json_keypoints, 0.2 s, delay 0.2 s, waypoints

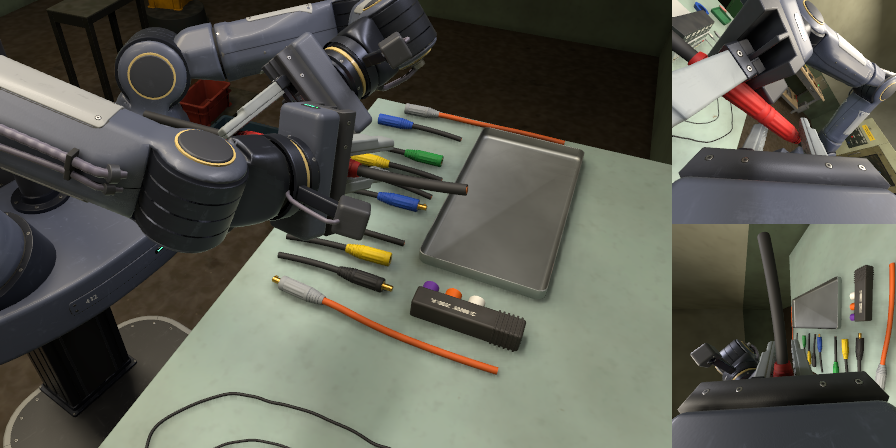R 537 79 299, 15 92 -35, 11 -37 -92, 21. L 439 3 313, -16 -95 -25, -67 -8 73, 43. Camera 776 -342 640, -42 62 -66, 82 57 1
{"right": {"points": [519.7, -31.6, 341.3, 535.2, 86.8, 317.9, 539.5, 71.9, 280.4]}, "left": {"points": [458.2, 117.9, 343.2, 417.3, 1.0, 336.1, 459.9, 5.9, 289.8]}}

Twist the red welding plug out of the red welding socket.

{"right": {"points": [513.2, -20.8, 326.2, 531.7, 95.7, 302.1, 533.9, 89.8, 283.2]}, "left": {"points": [460.9, 112.2, 346.8, 418.3, -3.1, 341.7, 458.6, -3.6, 305.3]}}
